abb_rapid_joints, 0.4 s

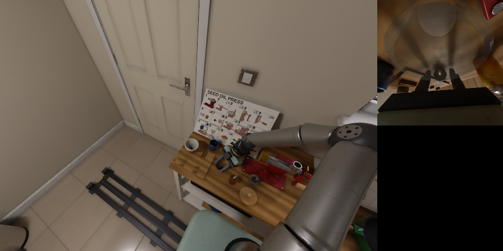R joints 18 59 41 112 -11 40 -117, 391 204 840, -43 37 -82, -64 -76 0, 46. Torso joints 580. Base. Head 29 49. Camera 1 188 1588, 57 32 -76, 49 -87 0
MoveAbsJ [17.6,59.0,40.9,112.2,-10.9,40.0,-116.6], vmax, fine, tool0;
g_MoveTo 46.1;
Set_torso [579.7];
Set_base [0.0,0.0,0.0];
Set_head [29.4,49.0];

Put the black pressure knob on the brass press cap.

MoveAbsJ [12.7,48.1,38.4,117.1,-13.3,35.9,-109.4], vmax, fine, tool0;
Set_base [0.0,0.1,0.0];
